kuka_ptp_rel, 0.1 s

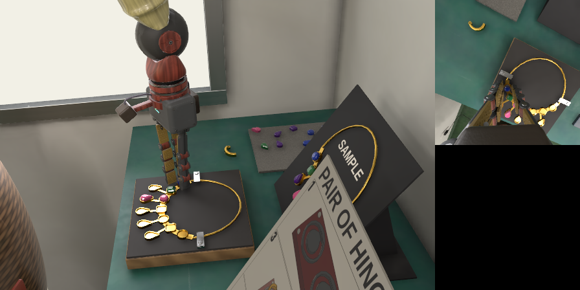R joints -41 18 34 109 1 20 -8, 369 301 53, -1 0 -100, 75 -66 0, 20. Torso joints 258. Camera 660 -314 567, -27 79 -55, 96 29 -6

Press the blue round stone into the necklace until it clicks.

PTP_REL {A1 -0.09, A2 -0.11, A3 -0.08, A4 0.03, A5 -0.02, A6 0.14, A7 0.11}
